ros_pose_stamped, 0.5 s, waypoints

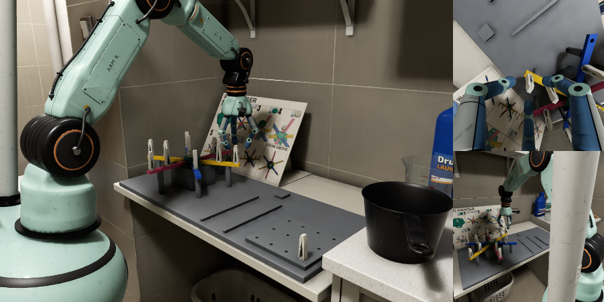R 513 49 167, 0 2 -100, -44 90 2, 51, tips 0 -33 146, 30 17 146, -29 17 146. Base. Camera -288 -783 479, 65 71 -28, 73 -68 -2
pose: {position: {x: 0.5130, y: 0.0494, z: 0.1675}, orientation: {x: -0.227, y: 0.974, z: 0.009, w: 0.003}}
gripper: {position: 0.0510}
thumb: {thumb_x: 0.0000, thumb_y: -0.0328, thumb_z: 0.1464}
index: {index_x: 0.0296, index_y: 0.0174, index_z: 0.1460}
middle: {middle_x: -0.0287, middle_y: 0.0170, middle_z: 0.1464}
base: {forward: 0.0000, left: 0.0000, turn_left: 0.000}

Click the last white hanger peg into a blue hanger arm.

pose: {position: {x: 0.4693, y: -0.0394, z: 0.1880}, orientation: {x: -0.175, y: 0.985, z: 0.006, w: 0.003}}
gripper: {position: 0.0520}
thumb: {thumb_x: 0.0000, thumb_y: -0.0342, thumb_z: 0.1462}
index: {index_x: 0.0293, index_y: 0.0170, index_z: 0.1460}
middle: {middle_x: -0.0292, middle_y: 0.0176, middle_z: 0.1465}
base: {forward: 0.0005, left: 0.0002, turn_left: 0.000}
